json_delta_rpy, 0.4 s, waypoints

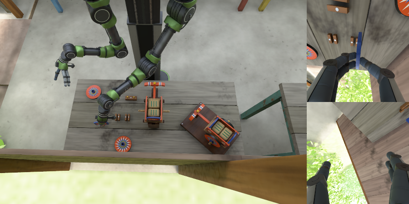R 333 -578 202, 78 -20 -59, 46 83 32, 126, tips 0 -75 146, 12 74 147, -12 74 147. L 601 -284 130, 1 -38 -93, 100 4 -1, 3, tips 0 11 145, 12 -10 147, -12 -9 147. Base. Camera 882 108 1302, -35 -3 -94, -3 100 -2

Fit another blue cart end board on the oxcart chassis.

{"right": {"position": {"x": 0.1, "y": 0.1, "z": 0.0}, "rotation": {"roll": -0.1, "pitch": 0.0, "yaw": 0.0}, "thumb": {"thumb_x": 0.0, "thumb_y": 0.1, "thumb_z": 0.0}, "index": {"index_x": 0.0, "index_y": 0.1, "index_z": -0.1}, "middle": {"middle_x": 0.0, "middle_y": -0.2, "middle_z": 0.1}}, "left": {"position": {"x": 4.0, "y": 131.9, "z": 125.9}, "rotation": {"roll": -1.0, "pitch": 2.0, "yaw": 3.6}, "grip": 0.00, "thumb": {"thumb_x": 0.0, "thumb_y": -11.2, "thumb_z": -4.8}, "index": {"index_x": 0.0, "index_y": 9.7, "index_z": -3.8}, "middle": {"middle_x": 0.0, "middle_y": 10.1, "middle_z": -4.2}}, "base": {"forward": -0.1, "left": -0.2, "turn_left": 0.0}}
